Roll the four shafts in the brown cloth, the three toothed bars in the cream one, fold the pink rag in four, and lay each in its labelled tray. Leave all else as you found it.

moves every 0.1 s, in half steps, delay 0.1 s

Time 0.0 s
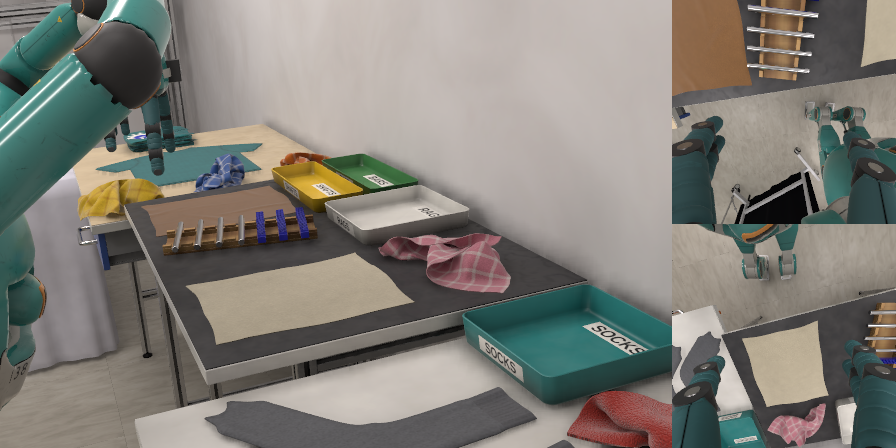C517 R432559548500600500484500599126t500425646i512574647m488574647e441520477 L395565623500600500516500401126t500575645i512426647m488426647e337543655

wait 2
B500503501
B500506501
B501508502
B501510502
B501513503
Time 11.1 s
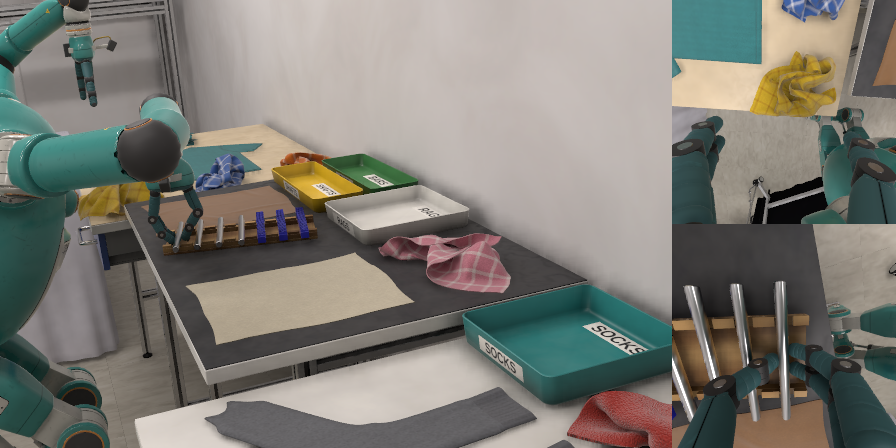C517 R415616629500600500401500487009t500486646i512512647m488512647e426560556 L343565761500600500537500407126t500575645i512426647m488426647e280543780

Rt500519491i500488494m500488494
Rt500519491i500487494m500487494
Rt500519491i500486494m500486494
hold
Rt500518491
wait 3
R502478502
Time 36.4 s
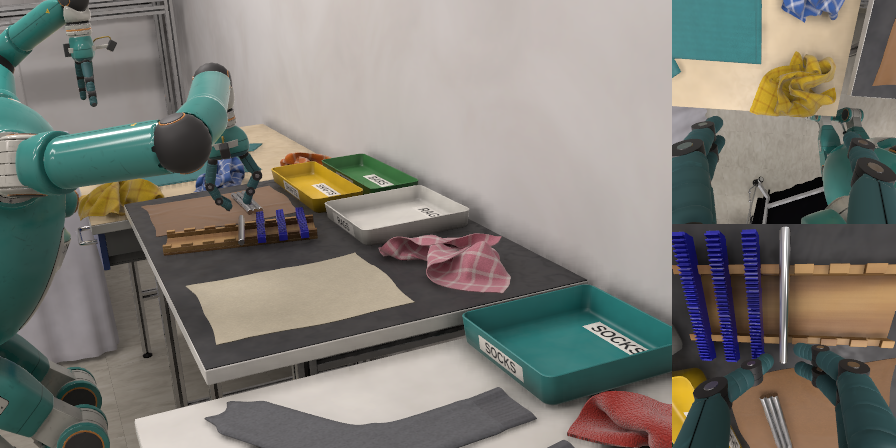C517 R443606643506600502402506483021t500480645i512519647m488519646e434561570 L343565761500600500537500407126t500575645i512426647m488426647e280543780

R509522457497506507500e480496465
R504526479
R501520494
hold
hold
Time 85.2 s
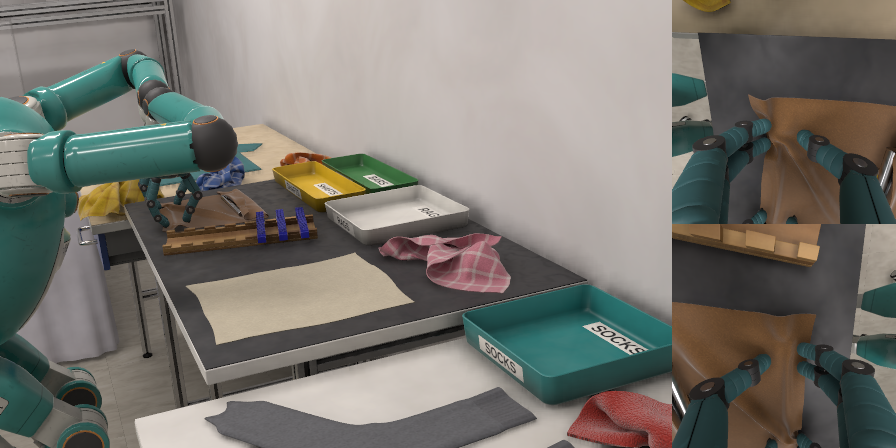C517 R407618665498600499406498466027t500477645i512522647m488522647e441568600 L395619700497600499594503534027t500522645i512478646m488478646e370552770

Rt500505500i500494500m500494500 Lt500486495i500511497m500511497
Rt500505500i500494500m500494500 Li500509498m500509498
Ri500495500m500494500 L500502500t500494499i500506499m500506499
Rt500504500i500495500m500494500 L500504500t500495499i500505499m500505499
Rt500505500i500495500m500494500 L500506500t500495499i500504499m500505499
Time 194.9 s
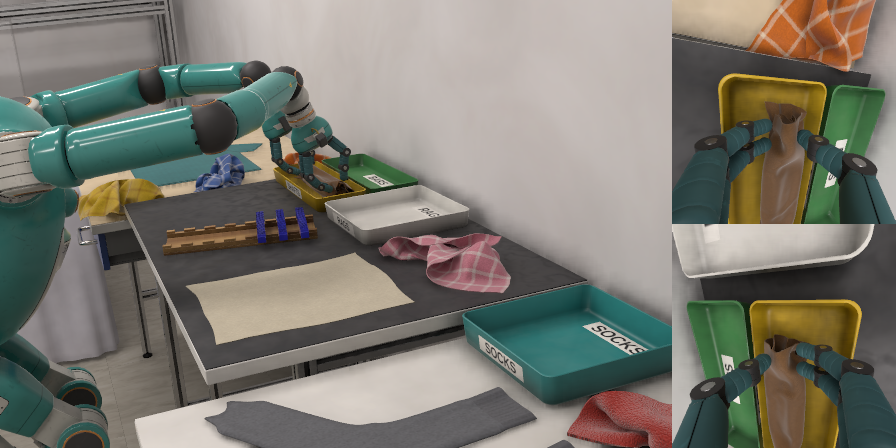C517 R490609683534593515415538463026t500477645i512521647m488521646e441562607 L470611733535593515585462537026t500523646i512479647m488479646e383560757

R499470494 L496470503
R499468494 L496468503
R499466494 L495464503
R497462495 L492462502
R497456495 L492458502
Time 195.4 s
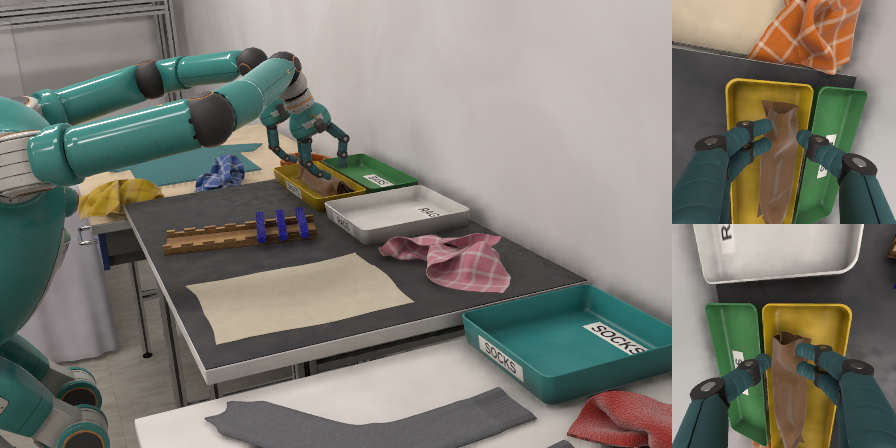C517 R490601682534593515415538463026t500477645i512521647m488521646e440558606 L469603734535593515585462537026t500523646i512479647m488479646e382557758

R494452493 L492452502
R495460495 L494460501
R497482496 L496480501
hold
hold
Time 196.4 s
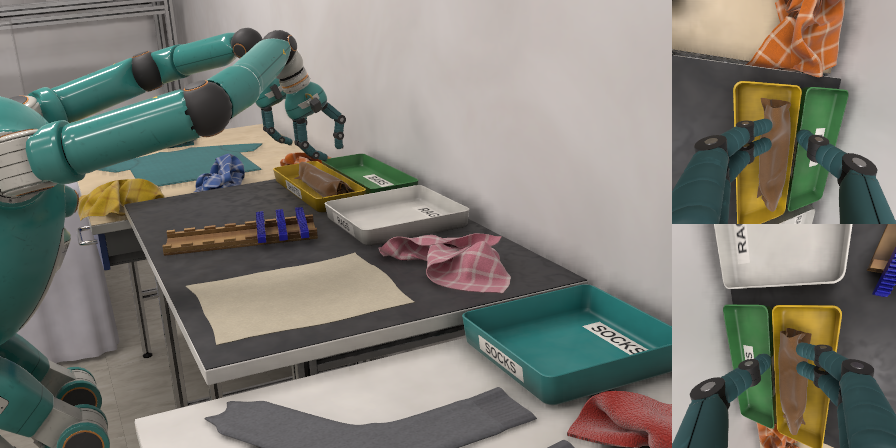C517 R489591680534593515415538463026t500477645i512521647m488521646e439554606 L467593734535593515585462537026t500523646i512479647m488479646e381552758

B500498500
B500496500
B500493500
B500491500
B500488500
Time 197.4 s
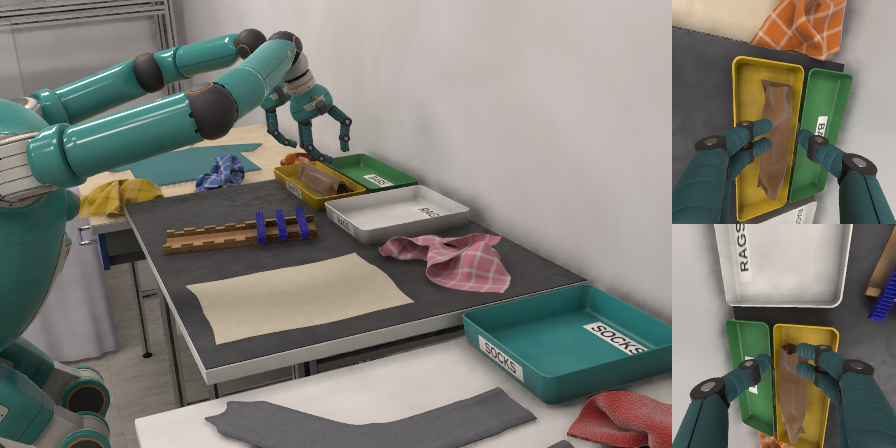C517 R492591672534593515415538463026t500477645i512521647m488521646e443554597 L471593725535593515585462537026t500523646i512479647m488479646e384552749

B500475500
B500473500
B501471500
B501470500
B500468500
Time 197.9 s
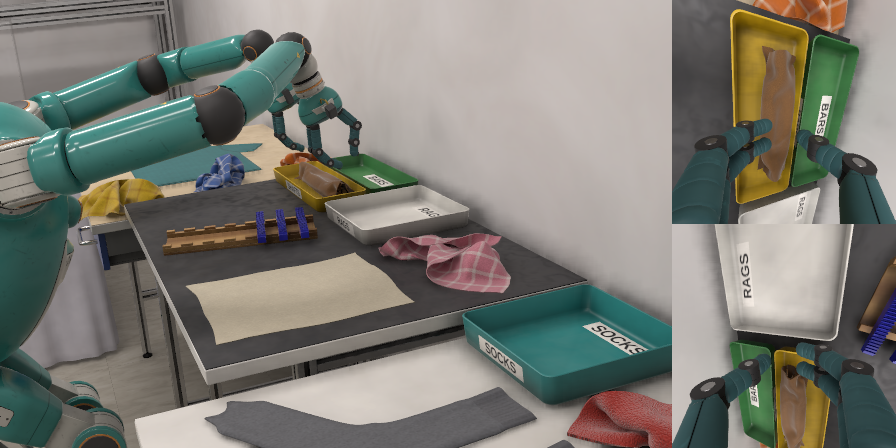C517 R497591659534593515415538463026t500477645i512521647m488521646e448554584 L476593713535593515585462537026t500523646i512479647m488479646e389552736

B500467500
B500465500
B500464500
B500463500
B500462500
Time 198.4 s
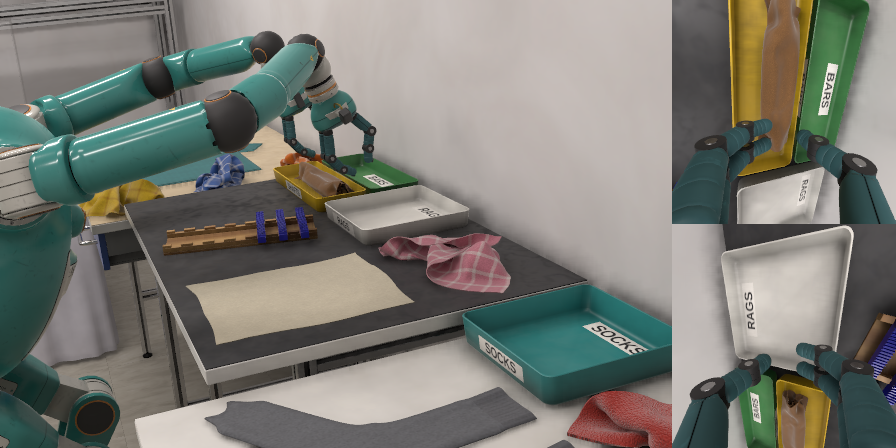C517 R504591642534593515415538463026t500477645i512521647m488521646e455554568 L483593696535593515585462537026t500523646i512479647m488479646e396552719

B500461500
B500460500
B500460500
B500459500
B501459499
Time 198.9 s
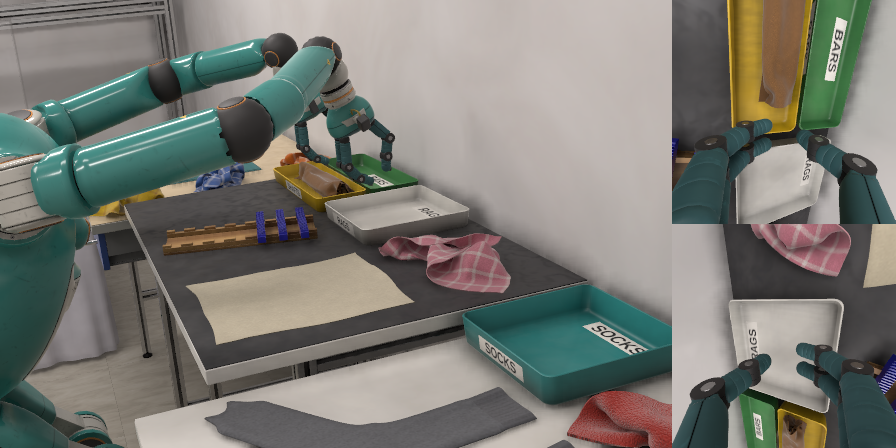C517 R512591623534593515415538463026t500477645i512521647m488521646e463554548 L490593676535593515585462537026t500523646i512479647m488479646e404552700

B501459499
B500459500
B500460500
B500460500
B500460500
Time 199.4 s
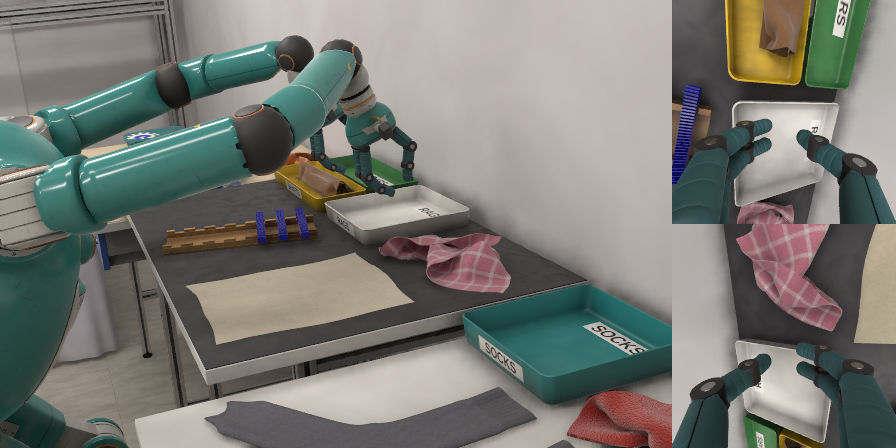C517 R520591602534593515415538463026t500477645i512521647m488521646e471554528 L499593655535593515585462537026t500523646i512479647m488479646e412552679

B500461500
B500462500
B500463500
B500464500
B501465500
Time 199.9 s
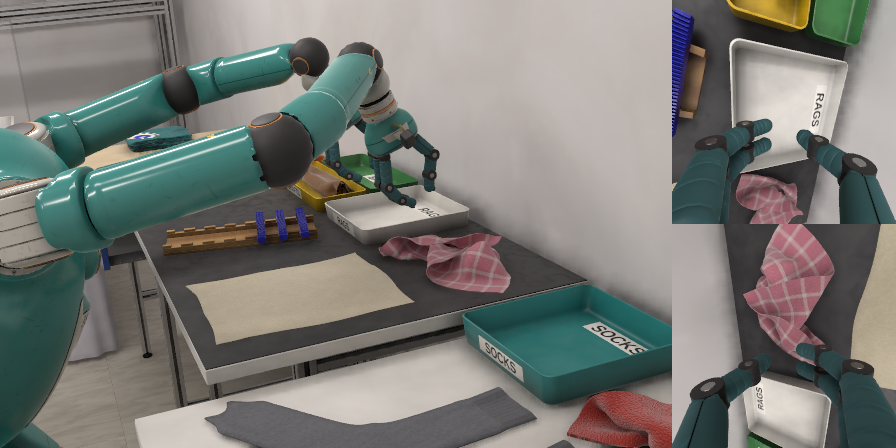C517 R528591583534593515415538463026t500477645i512521647m488521646e478554508 L506593636535593515585462537026t500523646i512479647m488479646e420552660

B501466500
B500468500
B500470500
B500471500
B500473500
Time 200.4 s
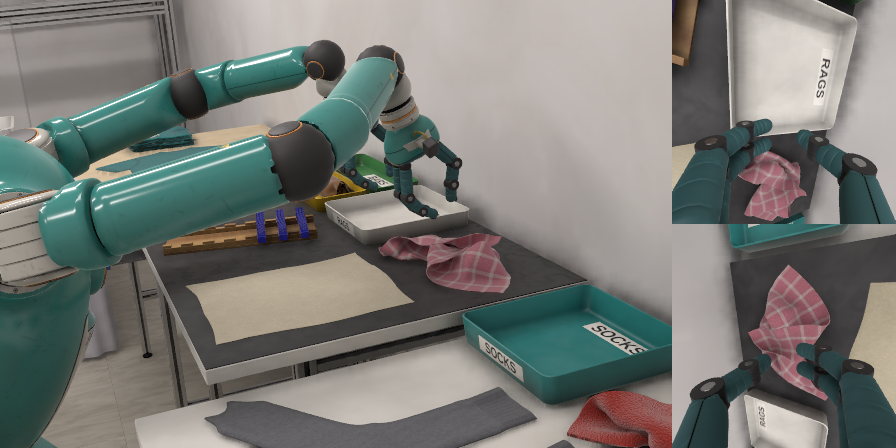C517 R534591566534593515415538463026t500477645i512521647m488521646e485554492 L513593620535593515585462537026t500523646i512479647m488479646e427552644

B500475500
B500477500
B500479500
B500481500
B500483500
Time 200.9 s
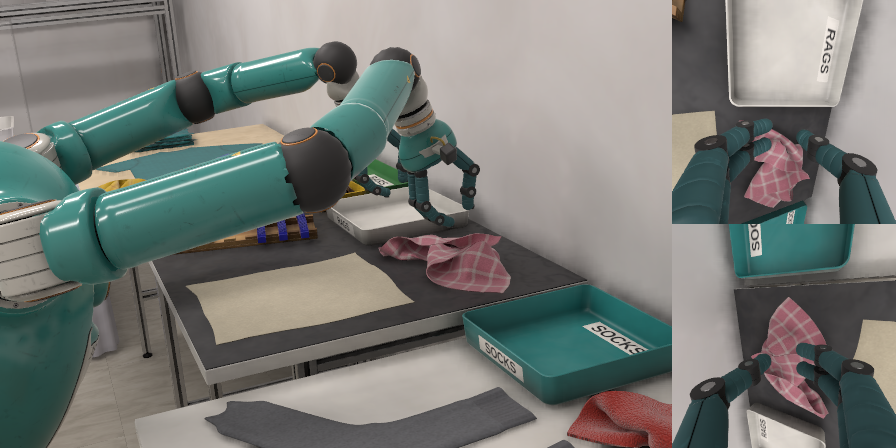C517 R539591554534593515415538463026t500477645i512521647m488521646e490554479 L518593607535593515585462537026t500523646i512479647m488479646e432552631

B500486500
B500489500
B500491500
B500493500
B500495500
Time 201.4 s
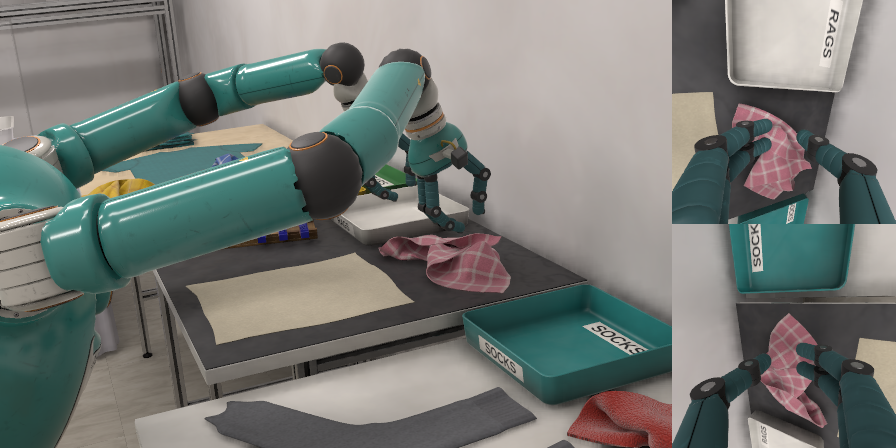C517 R542591547534593515415538463026t500477645i512521647m488521646e493554473 L521593601535593515585462537026t500523646i512479647m488479646e434552625

hold
hold
hold
L477500515500502502500t500498499i500501499
L451500529499506504500t500493498i500505499m500504499
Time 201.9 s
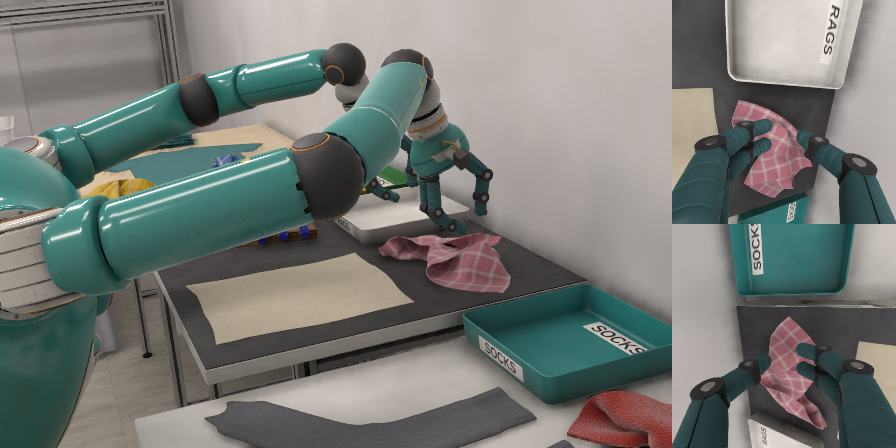C517 R542591546534593515415538463026t500477645i512521647m488521646e493554472 L521593600535593515585462537026t500523646i512479647m488479646e435552623

L429502543497510505500t500497499i500502500m500501500
L417504550497510507500t500492497i500506498m500506498
L409508552499510506500t500502501i500498501m500500501
L408508550497512507500
L409510552498512509500t500505502e415496555
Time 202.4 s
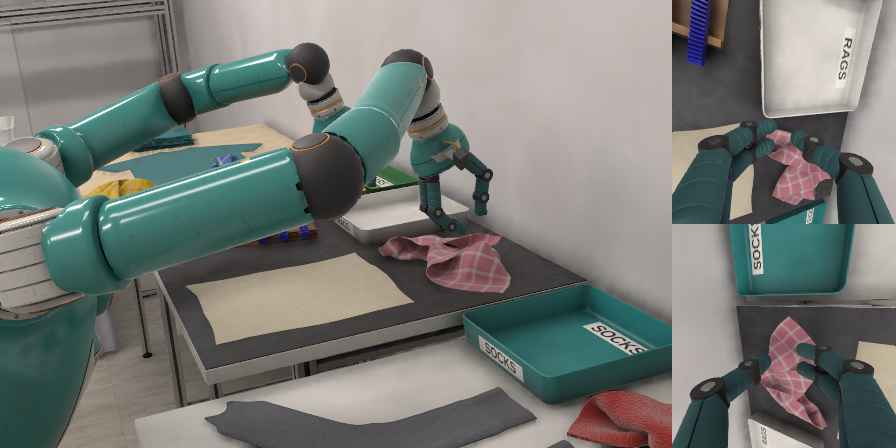C517 R542591546534593515415538463026t500477645i512521647m488521646e493554472 L502594610532594511589466531015t500516643i512484645m488483645e419553639

L410512550498512509500
L412512547498512509500
L412514547498510509500
L411522545498510509500
L411530543500510508500
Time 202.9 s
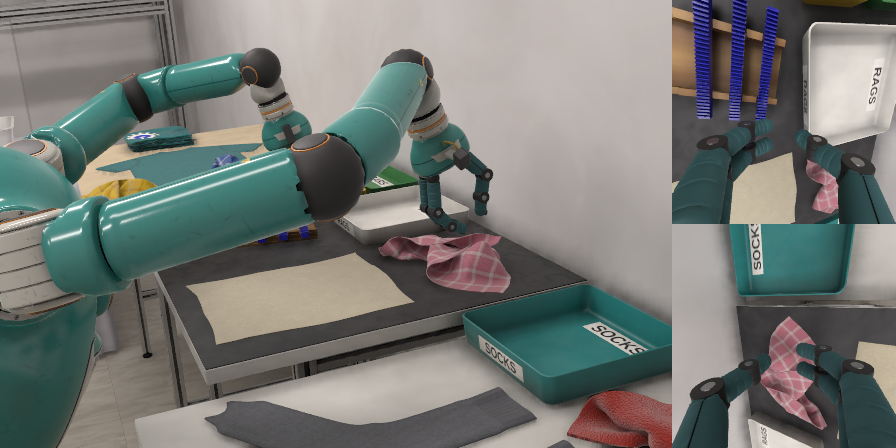C517 R542591546534593515415538463026t500477645i512521647m488521646e493554472 L478597623527596506594473521023t500521645i512480647m488481647e396553652

L413536543499508506500
L416540540497508507500
L435534530497506507500
L457522519499504504500
L480512510
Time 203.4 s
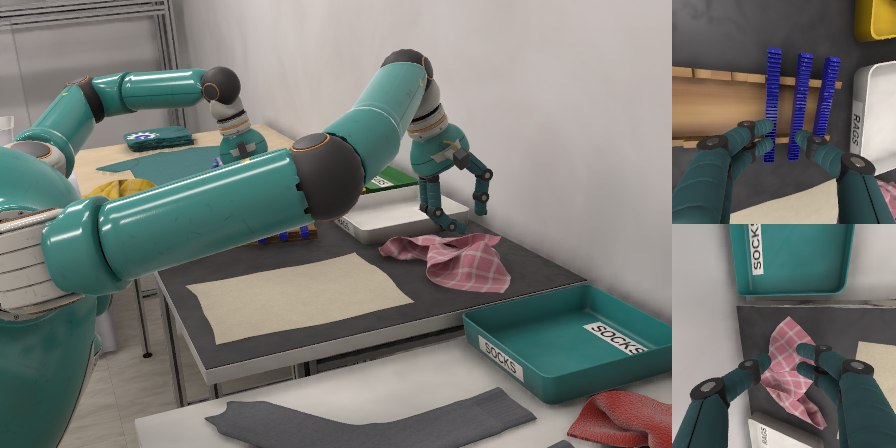C517 R542591546534593515415538463026t500477645i512521647m488521646e493554472 L456606633522598503596478514023t500521645i512480647m488481647e372553656

hold
L500500500500500502500
hold
hold
L503506504
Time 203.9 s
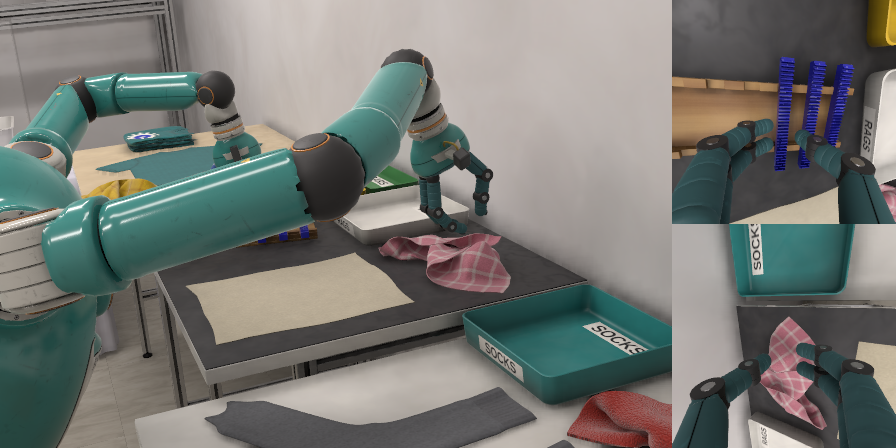C517 R542591546534593515415538463026t500477645i512521647m488521646e493554472 L453607635520598503597479513023t500521645i512480647m488481647e370553655

L504512507
L504518509
L502522508
L501524504
L500524500
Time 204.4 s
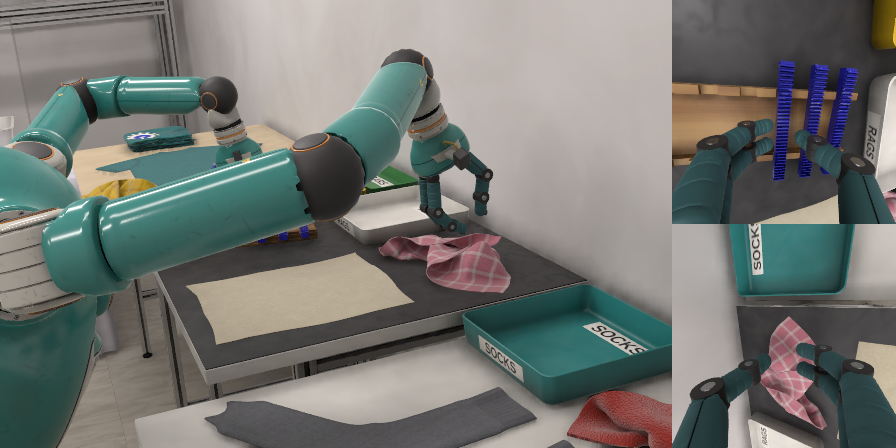C517 R542591546534593515415538463026t500477645i512521647m488521646e493554472 L454611636520598503597479514023t500521645i512480647m488481647e370553656

L500520498
L500514500
hold
hold
hold
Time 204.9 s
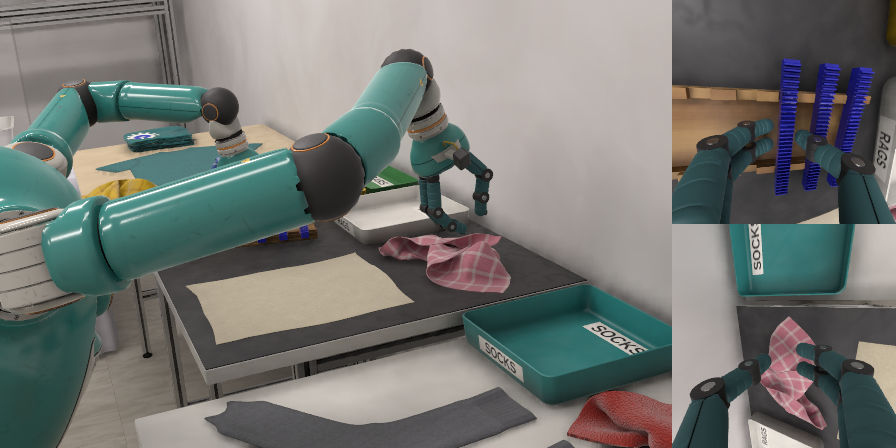C517 R542591546534593515415538463026t500477645i512521647m488521646e493554472 L454615636520598503597479514023t500521645i512480647m488481647e370554656

Lt500496500i500505500m500505500
hold
Lt500495500i500506500m500505500
Lt500495500i500506500m500505500
Lt500501500i500506500m500505500
Lt500497499i500503499m500503499
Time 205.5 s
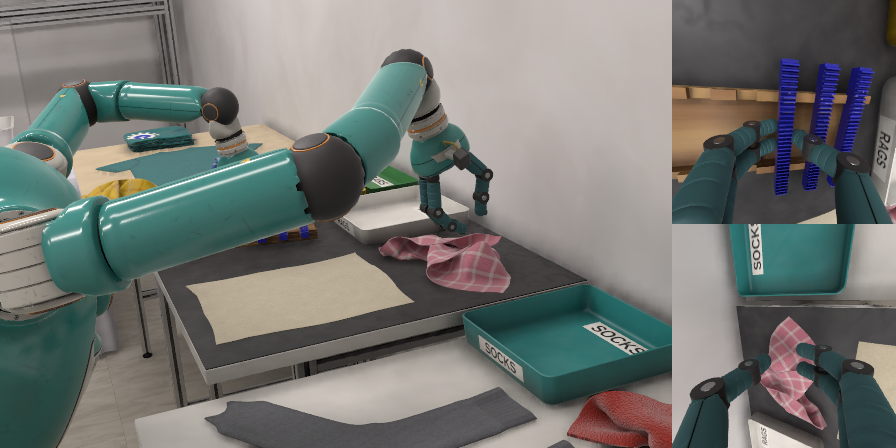C517 R542591546534593515415538463026t500477645i512521647m488521646e493554472 L454615636520598503597479514013t500516646i512486647m488486647e370554656

Lt500489495i500507496m500508496
Lt500481491i500511494m500512494
Lt500481491i500513494m500513494
Li500514494
Lt500483493m500514494
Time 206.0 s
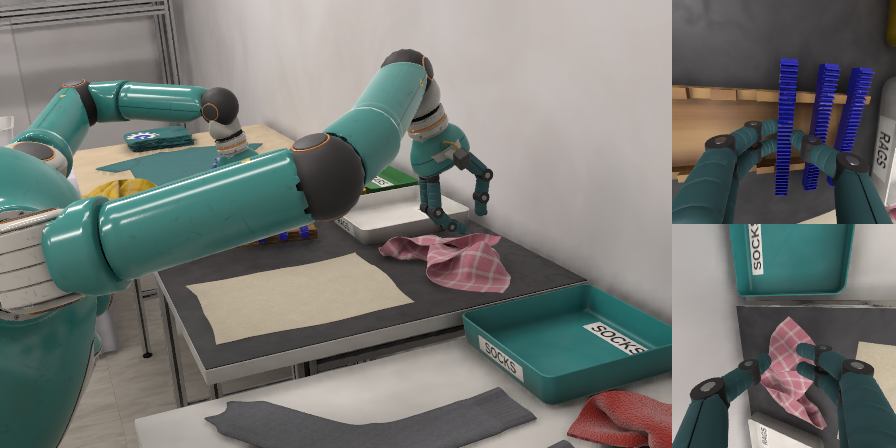C517 R542591546534593515415538463026t500477645i512521647m488521646e493554472 L454615636520598503597479514010t500514644i512487646m488487646e370554656

hold
hold
hold
L500480500
L501460496
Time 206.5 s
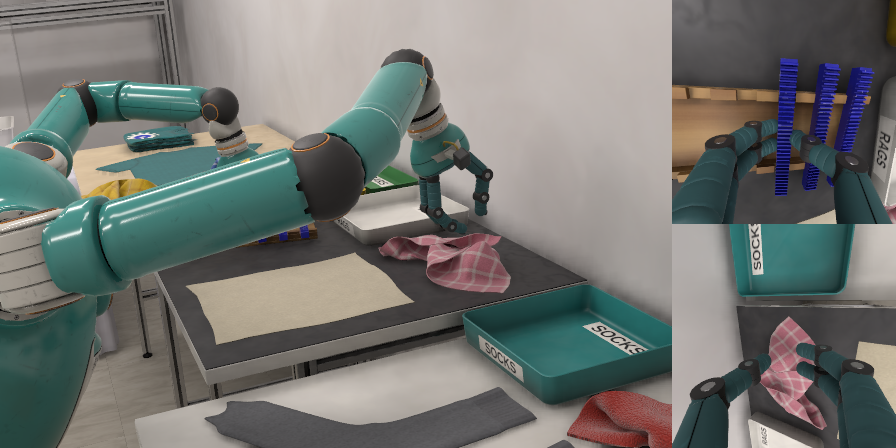C517 R542591546534593515415538463026t500477645i512521647m488521646e493554472 L454615636520598503597479514010t500514644i512487646m488487646e370554656

L512452477500498500500
L522456457500496502500e542492497
L530470439500494502500e560496495
L534484427498492502500e570502493
L535496425498492502500e576506490
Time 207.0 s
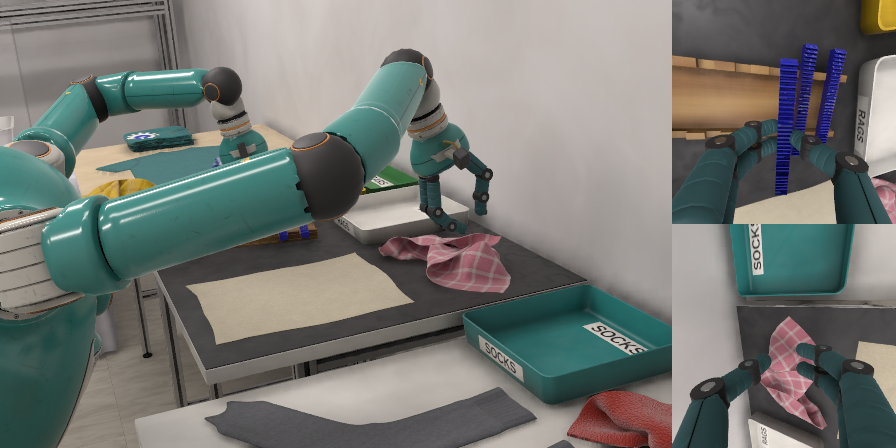C517 R542591546534593515415538463026t500477645i512521647m488521646e493554472 L458605628520598503597480516010t500514644i512487646m488487646e377553655

L534498427498494502500e573506487
L533500426498494502500e574506482
L533500426500494502500e577500476
L533500424500494502500
L533502424498494502500
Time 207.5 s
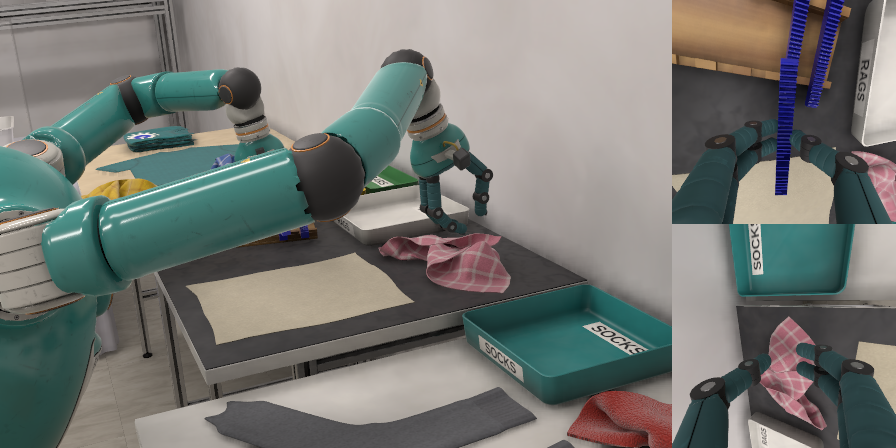C517 R542591546534593515415538463026t500477645i512521647m488521646e493554472 L467605608517598504596483522010t500514644i512487646m488487646e398554651

L533502426498494502500
L533502426500494500500
L533502426500494500500
L531502426498494502500
L532502428498494502500e559492449
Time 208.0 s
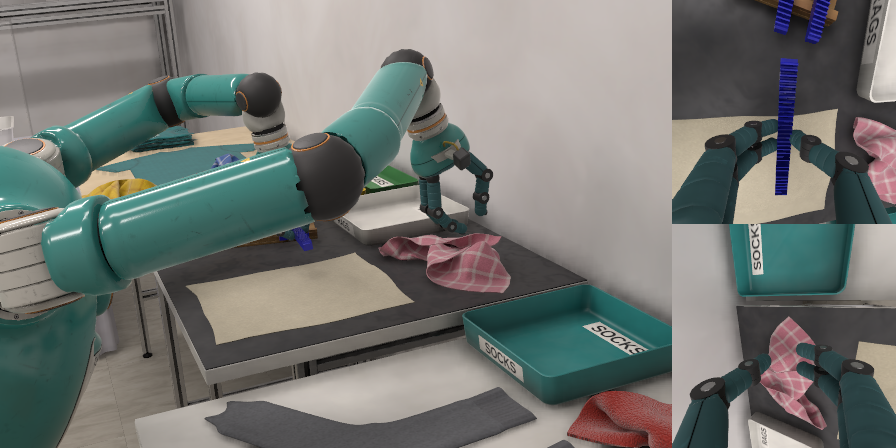C517 R542591546534593515415538463026t500477645i512521647m488521646e493554472 L476605588515599504595484528010t500514644i512487646m488487646e418555641

L532504428e554494448
L533510426500496500500e557504441
L531520426498496502500e553512442
L529534435498496502500e546516447
L522544448498496500500
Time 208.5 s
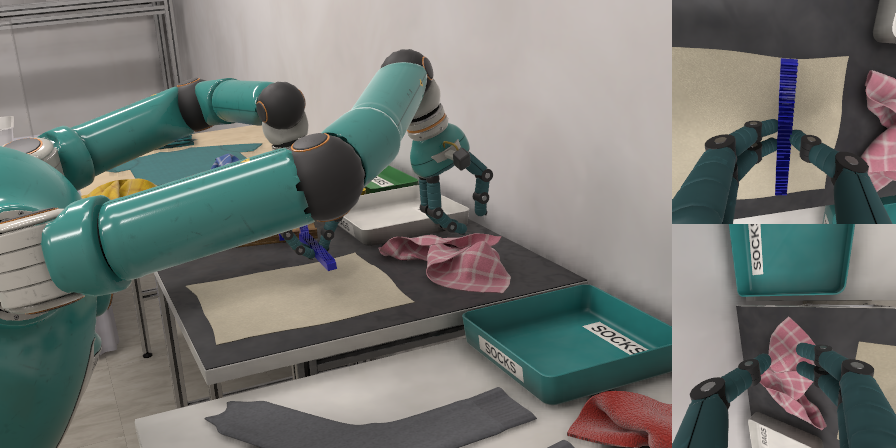C517 R542591546534593515415538463026t500477645i512521647m488521646e493554472 L485608568513599504594487532009t500514644i512487646m488487646e434555626

L512544471
L504534491
L500518500
L498506500
hold
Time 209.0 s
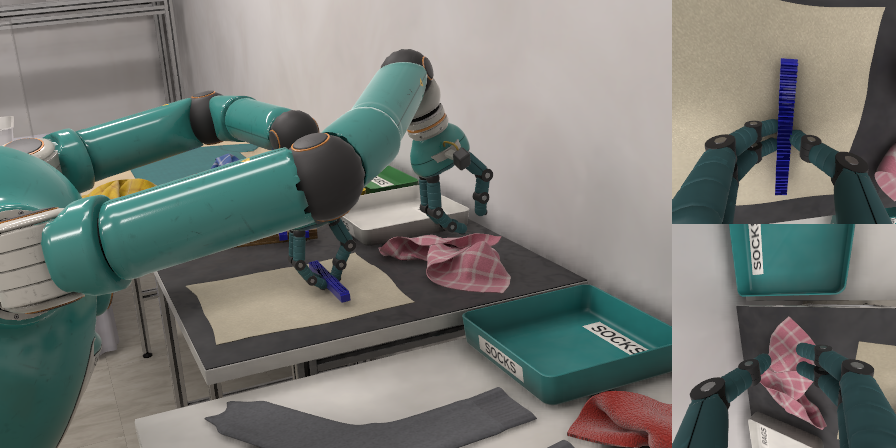C517 R542591546534593515415538463026t500477645i512521647m488521646e493554472 L488617561512599504593487534009t500514644i512487646m488487646e439560620

hold
L500500502
L499500504500500502500
L497500507
L499502506
L499502504500500502500
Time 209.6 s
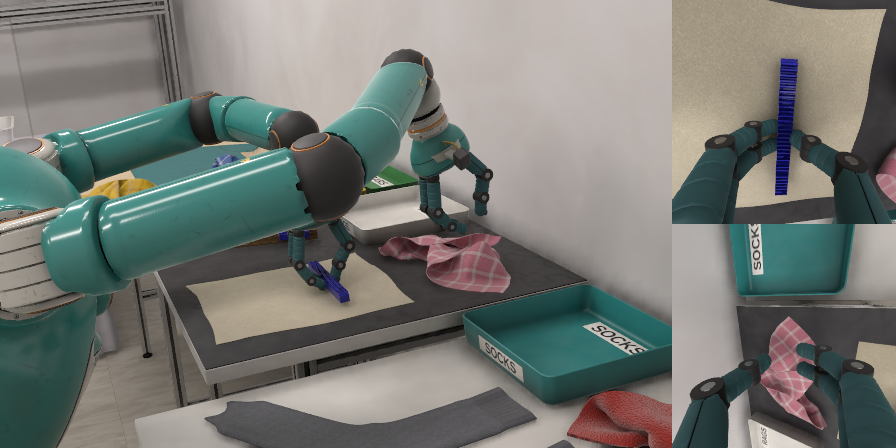C517 R542591546534593515415538463026t500477645i512521647m488521646e493554472 L488617561512599504593488534009t500514644i512487646m488487646e438560621

L500504502
L500506500
hold
hold
hold
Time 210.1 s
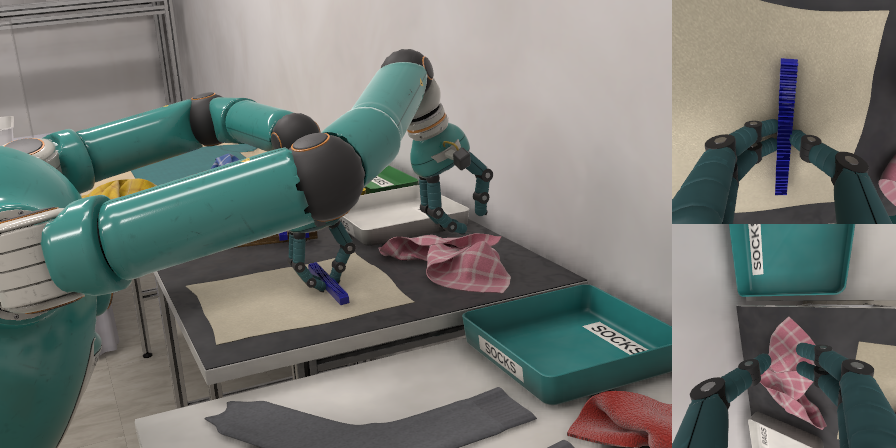C517 R542591546534593515415538463026t500477645i512521647m488521646e493554472 L488618562511599504593489534009t500514644i512487646m488487646e438561621

Lt500485494i500513495m500512495
Lt500493497i500505497m500505497
L500500500502498498500t500503500i500497499m500497499
L500498500t500506501i500494500m500494500
L500494500t500506501i500494500
L500490500i500496501m500496501
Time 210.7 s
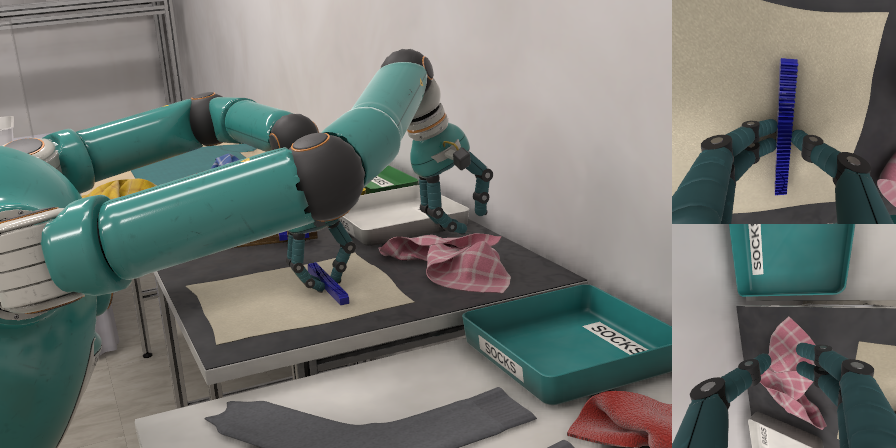C517 R542591546534593515415538463026t500477645i512521647m488521646e493554472 L487618562512599505593487535015t500517645i512484646m488484646e438561621

L500486500m500499500
L498480502
L498472509500502498500i500501500
L495464515
L491462526500504498500
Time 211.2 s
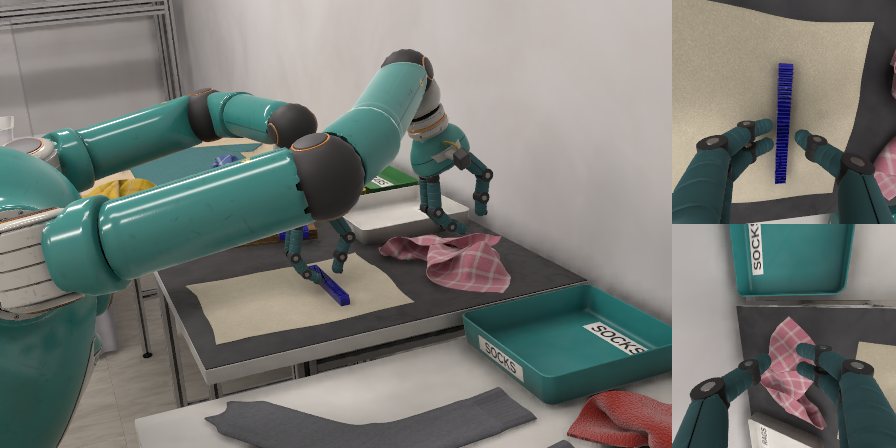C517 R542591546534593515415538463026t500477645i512521647m488521646e493554472 L487614563512599505593487534023t500521645i512480647m488481646e437559621

L489468537502504498500
L488478548502504498500e470482533
L485486556502506498500
L480490568500508498500
L476492579500508498500
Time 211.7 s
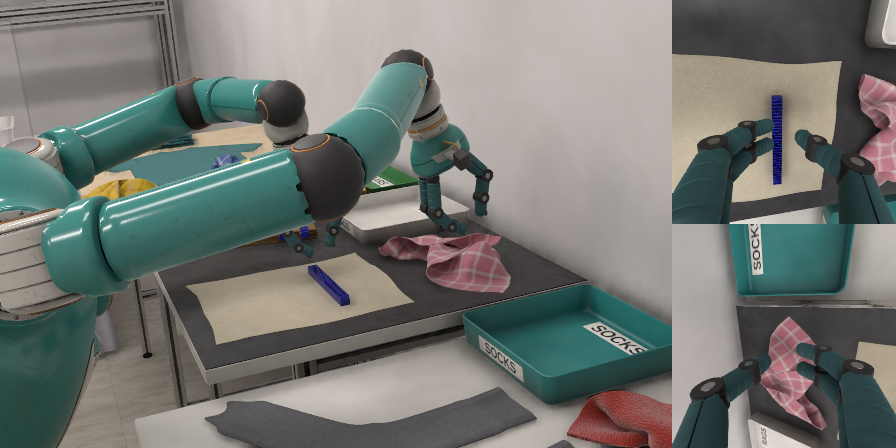C517 R542591546534593515415538463026t500477645i512521647m488521646e493554472 L484606574515599505594484530022t500521645i512481647m488481646e430554630

L472494590502506498500
L471494594502506498500
L470496598502508500500e421498553
L468496601502508500500e416494548
L470496598500506498500e415496542
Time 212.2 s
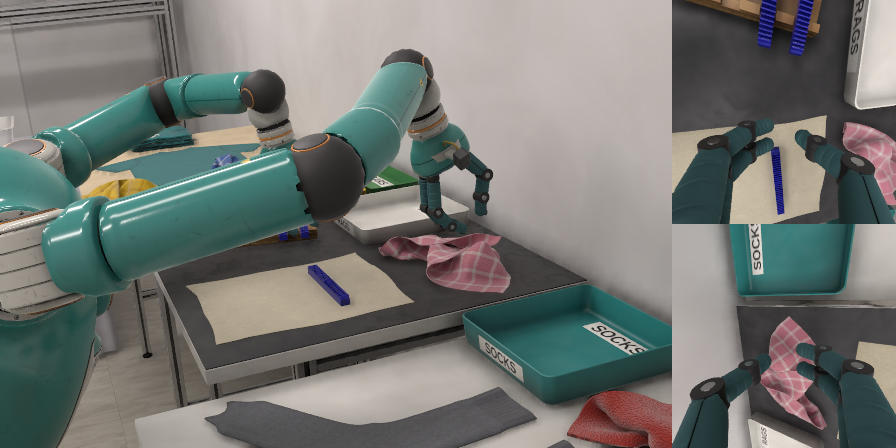C517 R542591546534593515415538463026t500477645i512521647m488521646e493554472 L477604597517598504596482524022t500521645i512481647m488481646e412555645

L471496594500506498500e420500535
L471498586502506498500e430498525
L475500577502506498500e435496520
L476504572502506498500
L478508570
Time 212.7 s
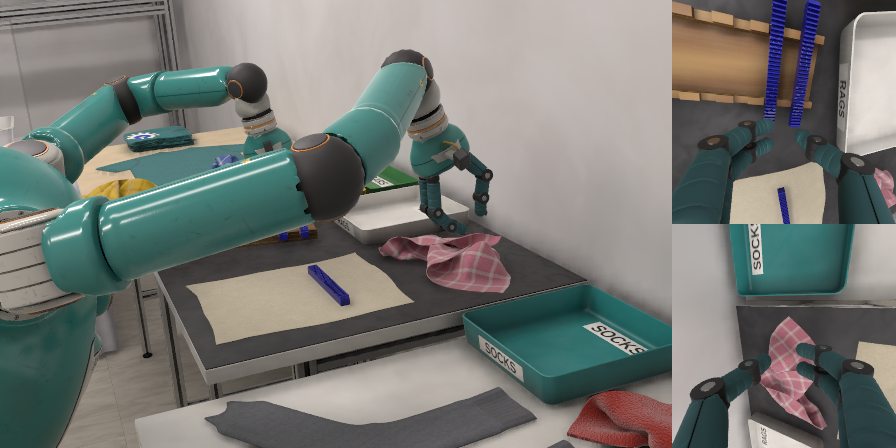C517 R542591546534593515415538463026t500477645i512521647m488521646e493554472 L469604622520598504596480518022t500521645i512481647m488481646e391554653

L479516564500504500500
L483518555500504500500
L487518535
L493516516500502500500
L499516504
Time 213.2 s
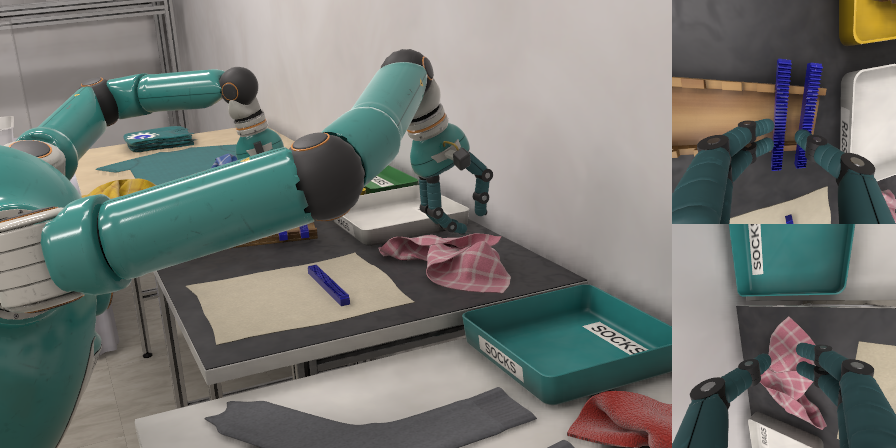C517 R542591546534593515415538463026t500477645i512521647m488521646e493554472 L463607637521598503597479515022t500521645i512481647m488481646e379554656

L500514502
L500510500
hold
hold
hold
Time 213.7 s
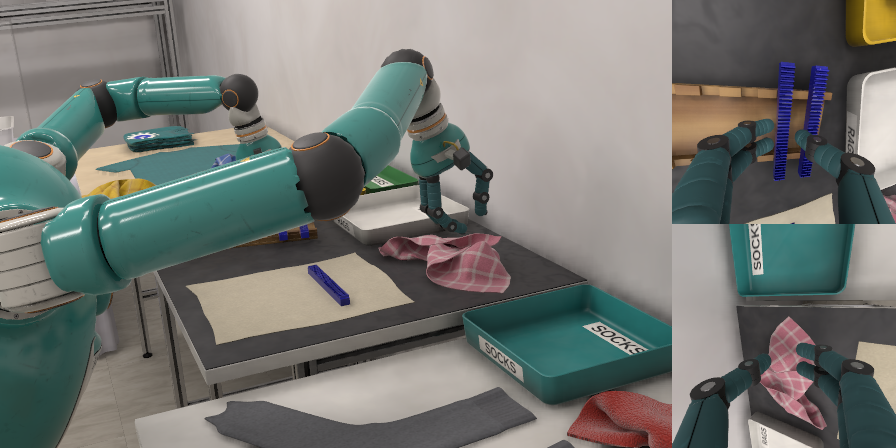C517 R542591546534593515415538463026t500477645i512521647m488521646e493554472 L463610638521598503597479514022t500521645i512481647m488481646e379555656

L500506500
L502512500
L502518500
L500520500
L500518500
L500512502
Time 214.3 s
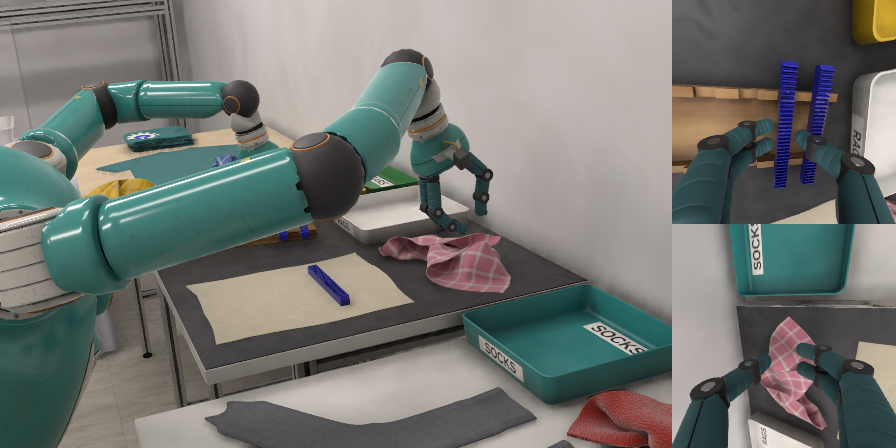C517 R542591546534593515415538463026t500477645i512521647m488521646e493554472 L463614637521598503597479514022t500521645i512481647m488481646e379556656

hold
L502502500
hold
L500500500
Lt500496500i500504500m500503500
